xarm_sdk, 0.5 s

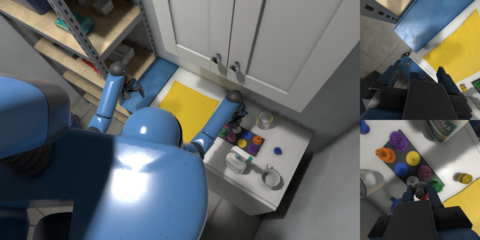R 359 -501 99, -19 -5 -98, -39 92 3, 36. L 537 12 210, 0 0 -100, 0 -100 0, 94. Base. Camera -108 -325 1246, 42 8 -91, -5 -99 -11
right.set_servo_cartesian([359.1, -501.2, 99.4, 178.3, -11.4, -156.5])
right.set_gripper_position(327)
left.set_servo_cartesian([536.7, 11.9, 210.4, 180.0, 0.0, 0.0])
left.set_gripper_position(850)
base.move(0.0, 0.0, 0.0)

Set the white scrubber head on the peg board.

right.set_servo_cartesian([369.5, -527.3, 70.2, 179.5, -12.1, -156.2])
right.set_gripper_position(237)
left.set_servo_cartesian([536.6, 11.7, 210.4, 180.0, 0.0, 0.0])
base.move(-0.1, -0.1, 0.0)
